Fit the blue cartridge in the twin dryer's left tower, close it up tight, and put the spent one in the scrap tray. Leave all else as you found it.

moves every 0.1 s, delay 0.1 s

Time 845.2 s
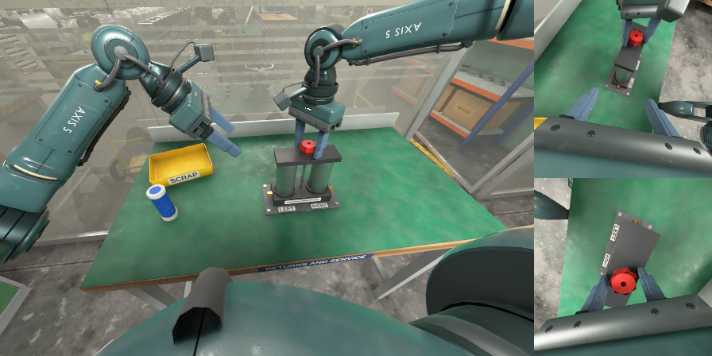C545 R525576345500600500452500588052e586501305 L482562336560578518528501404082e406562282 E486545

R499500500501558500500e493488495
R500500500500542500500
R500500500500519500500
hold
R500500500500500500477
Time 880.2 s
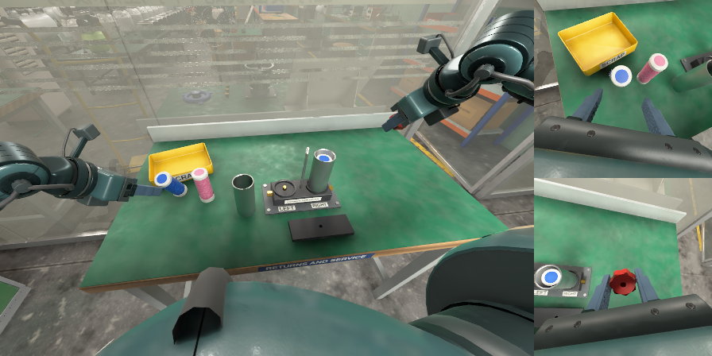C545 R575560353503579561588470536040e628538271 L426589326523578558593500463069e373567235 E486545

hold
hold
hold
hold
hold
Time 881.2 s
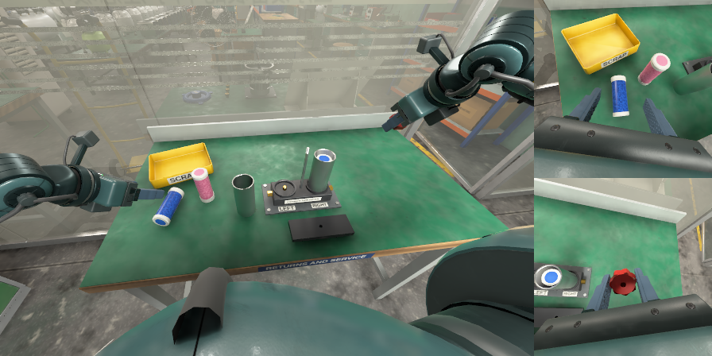C545 R575560353503579561588470536040e628538271 L426592325518574564596501472074e372568231 E486545

L502518491508486498500
L502517491508487498500
L501514493507490498500
L501509494505493499500
L501504497503496499500
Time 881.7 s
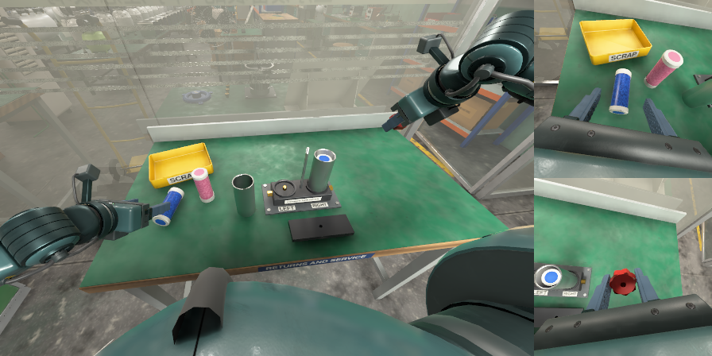C545 R575560353503579561588470536040e628538271 L427599321507565575600500490074e373573225 E486545

hold
hold
hold
L500511506
L501522513499500500488
L501531516
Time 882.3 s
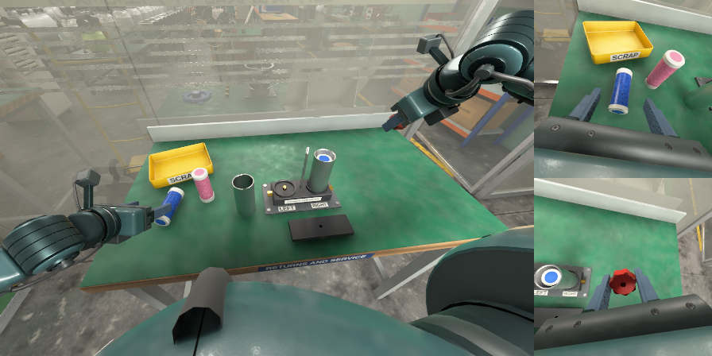C545 R575560353503579561588470535040e628538271 L427603322506564576600500493074e375577225 E486545

L501533516
L501529512e508513505
L501521508e505508503
L500510503
L500504500
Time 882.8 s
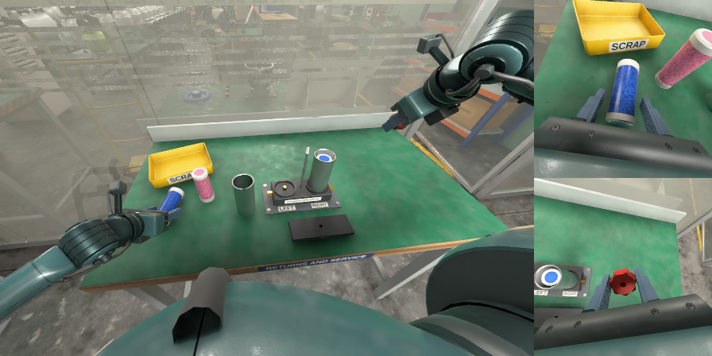C545 R575560353503579561588470536040e628537271 L428617328506565576600500493062e379583227 E486545

L500500500
L500500500500500500466
hold
hold
hold
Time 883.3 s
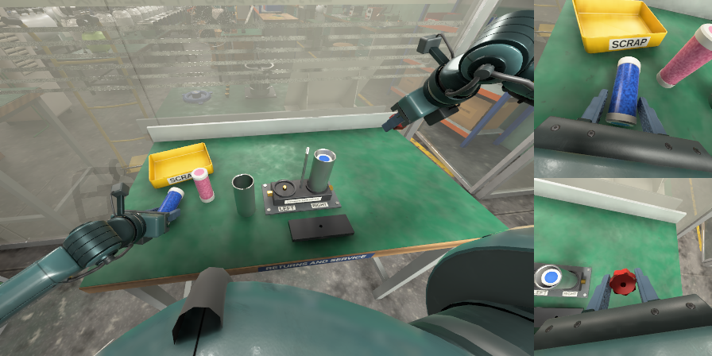C545 R575560353503579561588470536040e628538271 L428617328506565576600500493048e379583227 E486545

hold
hold
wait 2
L500485500
L501469500
L503454501499499499500
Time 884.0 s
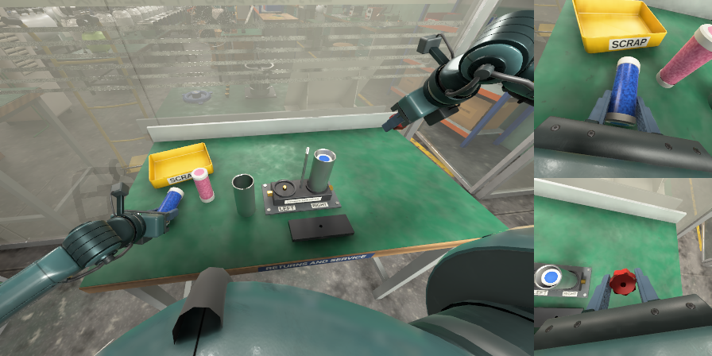C545 R575560353503579561588470536040e628538271 L428613328506565576600500493040e378581228 E486545

L506448502497497498500
L512447503494496497500
L519451504491494495500e509492546
L524461505489492493500
L527472505487491492500
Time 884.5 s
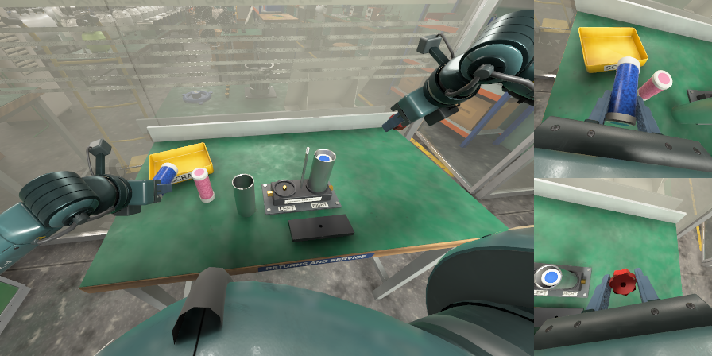C545 R575560353503579561588470535040e628538271 L433590329505571571600494499040e380578242 E486545

L528483505487490491500
L528488505487490491500
L529492505486490491500e523487538
L529492505486490492500e516477533
L529492505487490491500e514472529
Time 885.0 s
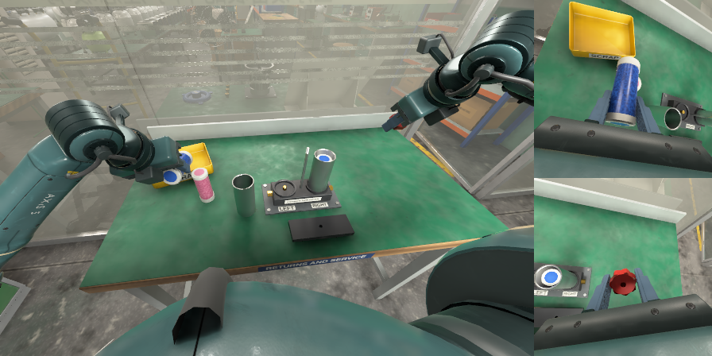C545 R575560353503579561588470535040e628538271 L447581332506585553596481519040e392574266 E486545

L529492504487490491500e514473525
L529492504486490491500e516473524
L529491504486491491500e515472521
L529491505487490491500e517475519
L529490505487490491500e518478517
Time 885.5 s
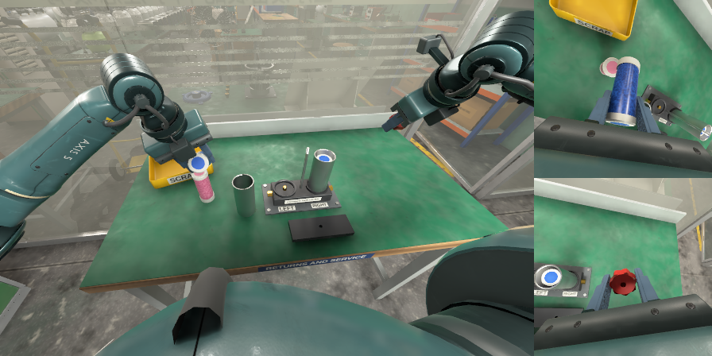C545 R575560353503579561588470535040e628537271 L464576334514594530586473544040e402557281 E486545

L529490504487490491500e520480516
L529490505487490491500
L530490505487490491500
L530491505486490491500
L530490505487491491500
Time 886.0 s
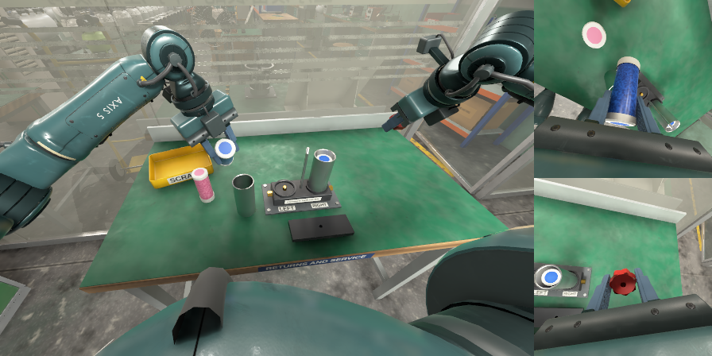C545 R575560353503579561588470535040e628538271 L478572337524596512573474563040e412551288 E486545

L530490505487490491500
L530489505487490491500
L530489505487490491500
L530489505487490491500
L530490505486490491500
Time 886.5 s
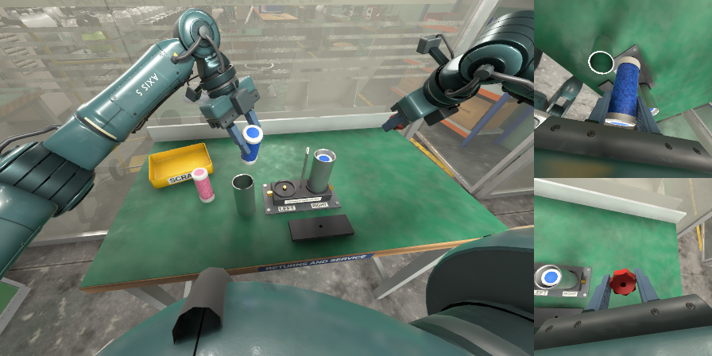C545 R575560353503579561588470535040e628538271 L495566340541591493554482582040e429548294 E486545

L530494506486490491500
L530500506487490491500
L529515506488491492500
L526530505489492492500
L518543504492494494500
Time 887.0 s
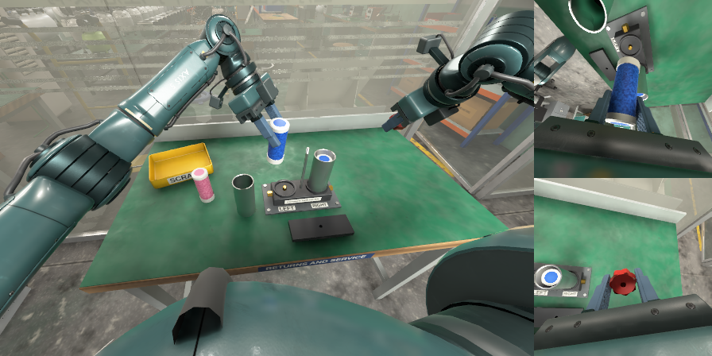C545 R575560353503579561588470535040e628538271 L511568343556580480538496592040e441551295 E486545

L510547502496496497500
L504542501498498499500
L501531500
L500516500
L500506500
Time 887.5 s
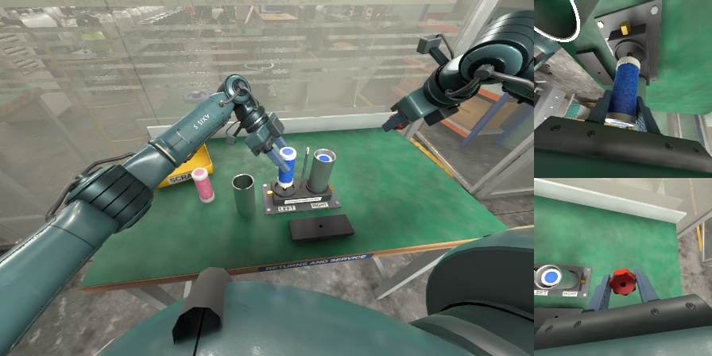C545 R575560353503579561588470536040e628538271 L515588344561576478533500594040e442561293 E486545

hold
hold
L499505500
L499511500
L499515500
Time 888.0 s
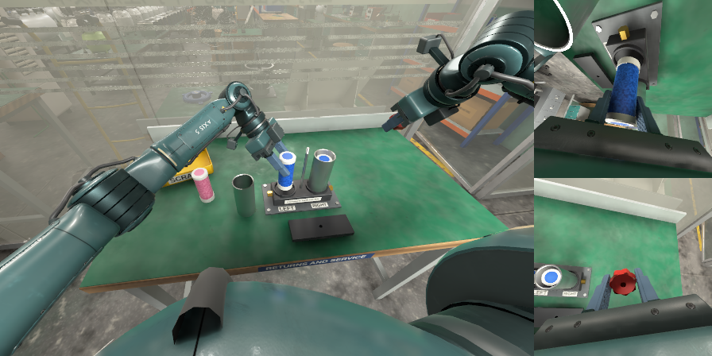C545 R575560353503579561588470536040e628538271 L515590344561576479533500594040e442561293 E486545

L500512500
L500509501
hold
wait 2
L500500501500500500500
hold
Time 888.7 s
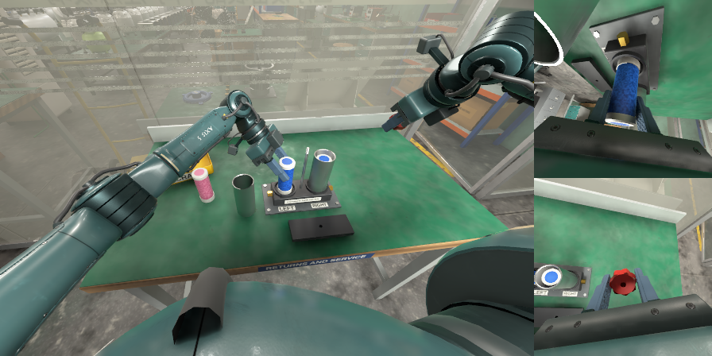C545 R575560353503579561588470535040e628538271 L515594344561576478533500594040e442563293 E486545

hold
hold
L500500500500500500500
hold
hold
hold
L500500500500500500522
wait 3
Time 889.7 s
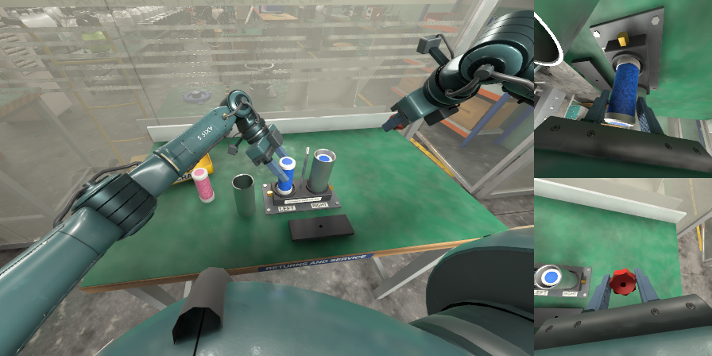C545 R575560353503579561588470535040e628538271 L515594344561576478533501594052e443563292 E486545

hold
hold
L499497501
L493487503501500500500
L485476505502501500520
L479467505505504501500
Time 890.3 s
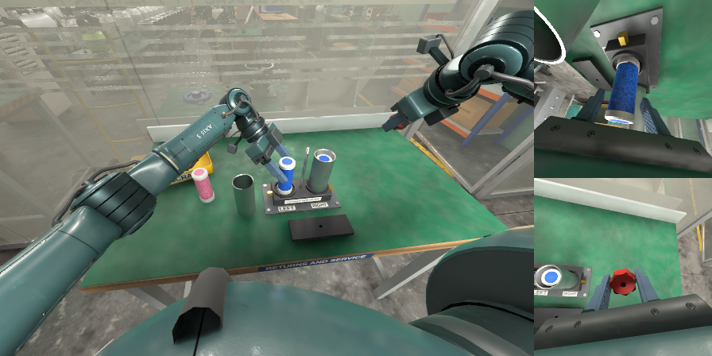C545 R575560353503579561588470536040e628538271 L514592344561576478533501594062e442562293 E486545

L478466502508508502500
L483478499510510502500
L489492497510511502500
L491500496511512503500
L492501495513513503500
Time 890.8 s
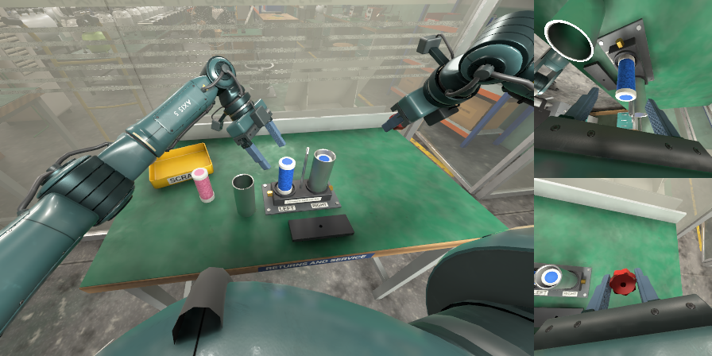C545 R575560353503579561588470536040e628538271 L504579344555581482547487587082e435555294 E486545

L491502495514513503500
L491502495513513503500
L491502495513514503500
L492502495513514503500
L492501495513514503500
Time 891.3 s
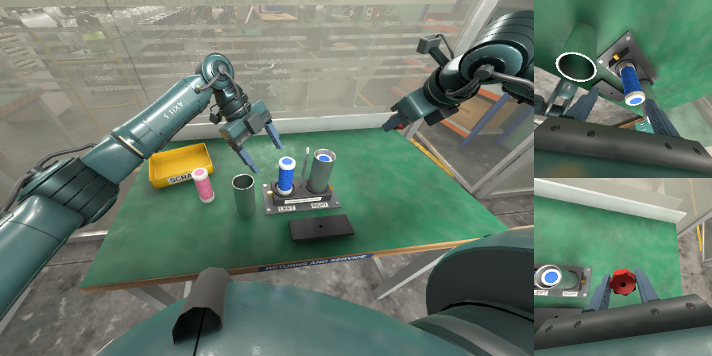C545 R575560353503579561588470536040e628538271 L500580342547588490568471568082e428556292 E486545

L492501495514514503500
L492501495514514503500
L492501496513513503500
L492501496513513503500
L492501496513514503500
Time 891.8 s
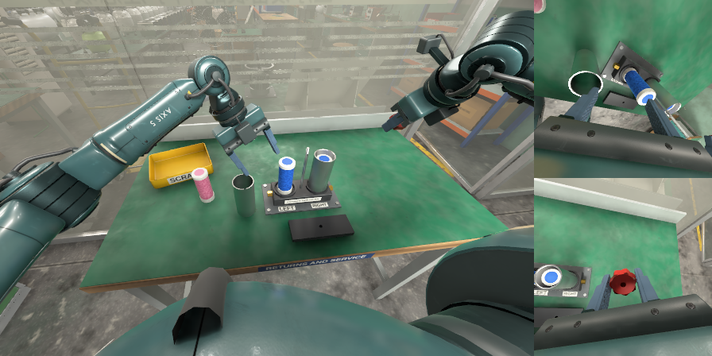C545 R575560353503579561588470536040e628538271 L496581340541591501583462541082e421557291 E486545

L492501495513514503500
L492501496514514503500
L492500495514513503500
L492500495514513503500
L493500496513514503500
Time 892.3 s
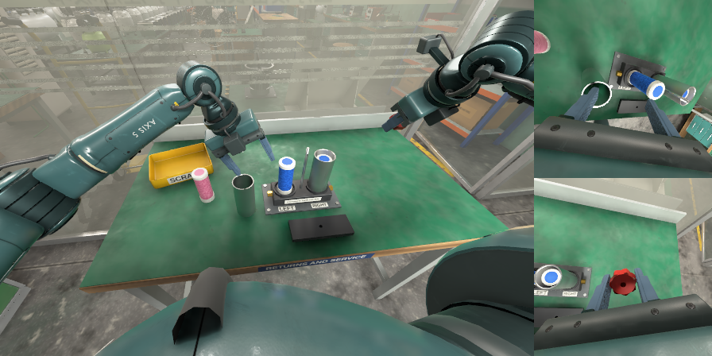C545 R575560353503579561588470536040e628538271 L491581337537592515592461509082e414557288 E486545

L493501496513514503500
L493501496513514503500e488505493
L493500495513513503500e487506492
L493499496514513503500
L493500495514514503500
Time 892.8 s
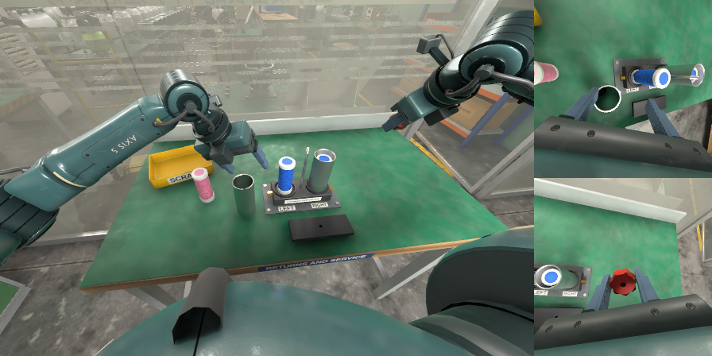C545 R575560353503579561588470536040e628538271 L488581335537589527592468478082e407559284 E486545

L493500495513514503500
L493500495513514503500
L493500496513514503500
L493500495513513503500
L494499495513513503500
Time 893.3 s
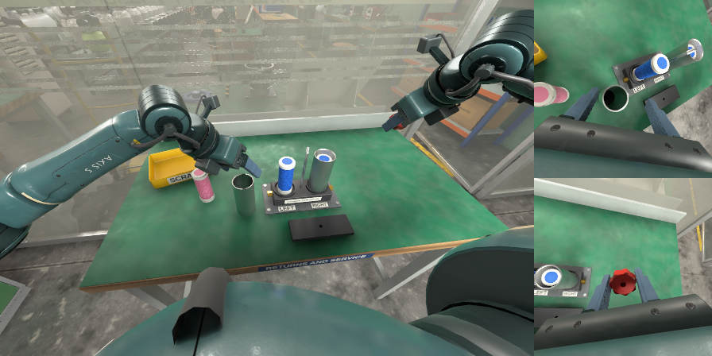C545 R575560353503579561588470536040e628538271 L484581333540583538584483449082e399561278 E486545

L494499495513513503500
L495500496511511502500
L496502497509509501500
L497508498506506501500
L498513499504504501500
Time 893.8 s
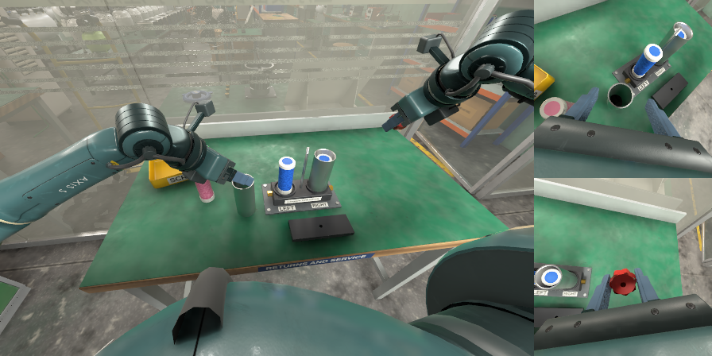C545 R575560353503579561588470536040e628538271 L481581330546576546573498431082e393563272 E486545

L500509499
L500503500
hold
hold
L503511504500500500491
L508523508
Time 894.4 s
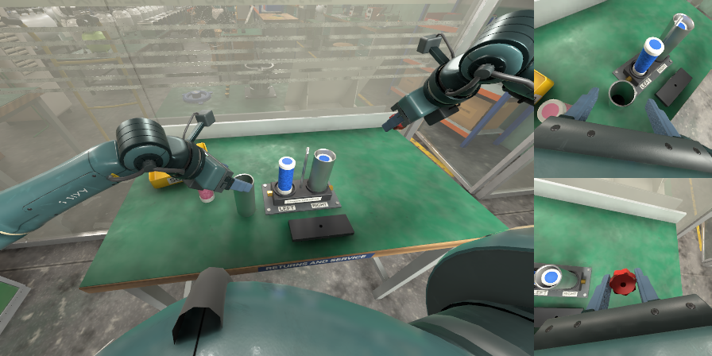C545 R575560353503579561588470535040e628538271 L481585330546575547571500430081e393565271 E486545

L512534511
L513536513
L511532511
L508523508
L504512504
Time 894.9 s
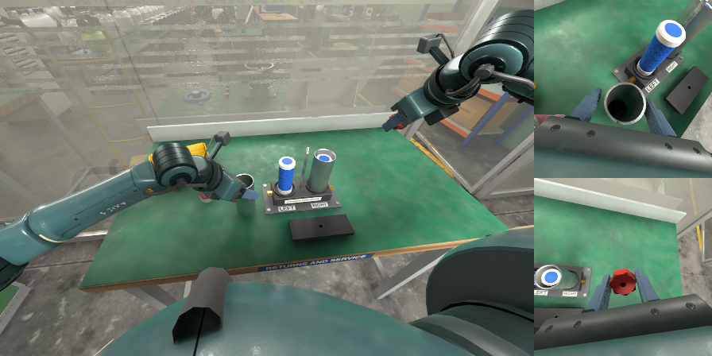C545 R575560353503579561588470535040e628537271 L487601336546576547571500429073e399573272 E486545

hold
hold
L500500499500500500470
L500500500
hold
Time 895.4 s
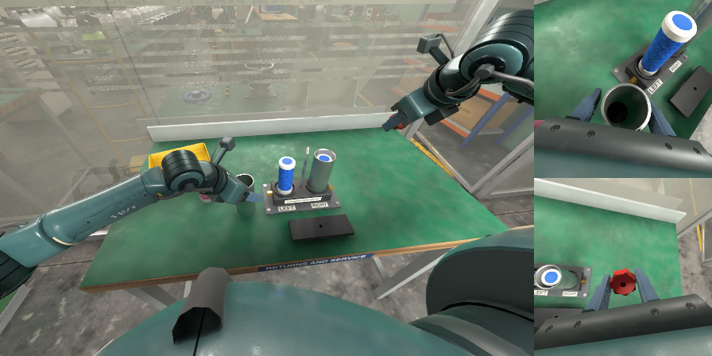C545 R575560353503579561588470536040e628538271 L487603337546575547571500429064e399574272 E486545

hold
hold
hold
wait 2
L500484500
L502468501
